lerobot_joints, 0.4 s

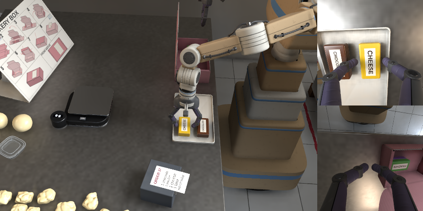R joints 95 22 -100 103 -66 -1 80, 392 -103 111, 7 24 -97, -1 97 24, 5, tips 0 -11 146, 0 11 146. L joints 92 35 -127 50 -62 19 -70, 471 474 32, -1 8 -100, 100 -1 -1, 51, tips 0 34 146, 0 -34 146. Torso joints 495. Base. Camera 538 1418 1114, 3 -69 -72, -100 -5 2
{"right_j1.pos": 94.5, "right_j2.pos": 22.4, "right_j3.pos": -99.8, "right_j4.pos": 102.5, "right_j5.pos": -66.5, "right_j6.pos": -0.6, "right_j7.pos": 79.7, "right_grip.pos": 4, "right_thumb_x.pos": 0.0, "right_thumb_y.pos": -11.2, "right_thumb_z.pos": 146.0, "right_index_x.pos": 0.0, "right_index_y.pos": 10.7, "right_index_z.pos": 146.5, "left_j1.pos": 91.8, "left_j2.pos": 35.0, "left_j3.pos": -127.2, "left_j4.pos": 50.1, "left_j5.pos": -62.2, "left_j6.pos": 18.6, "left_j7.pos": -70.1, "left_grip.pos": 41, "left_thumb_x.pos": 0.0, "left_thumb_y.pos": 34.2, "left_thumb_z.pos": 146.1, "left_index_x.pos": 0.0, "left_index_y.pos": -33.7, "left_index_z.pos": 146.5, "t1.pos": 495.3, "forward.pos": 0.0, "left.pos": 0.0, "turn_left.pos": 0.0}

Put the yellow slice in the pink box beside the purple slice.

{"right_j1.pos": 94.6, "right_j2.pos": 22.4, "right_j3.pos": -99.8, "right_j4.pos": 102.5, "right_j5.pos": -66.5, "right_j6.pos": -0.6, "right_j7.pos": 79.7, "right_grip.pos": 4, "right_thumb_x.pos": 0.0, "right_thumb_y.pos": -11.2, "right_thumb_z.pos": 145.9, "right_index_x.pos": 0.0, "right_index_y.pos": 10.5, "right_index_z.pos": 146.6, "left_j1.pos": 90.7, "left_j2.pos": 34.8, "left_j3.pos": -127.1, "left_j4.pos": 49.5, "left_j5.pos": -61.3, "left_j6.pos": 18.4, "left_j7.pos": -70.1, "left_grip.pos": 36, "left_thumb_x.pos": 0.0, "left_thumb_y.pos": 29.2, "left_thumb_z.pos": 146.1, "left_index_x.pos": 0.0, "left_index_y.pos": -28.7, "left_index_z.pos": 146.5, "t1.pos": 495.3, "forward.pos": 0.0, "left.pos": 0.1, "turn_left.pos": 0.0}
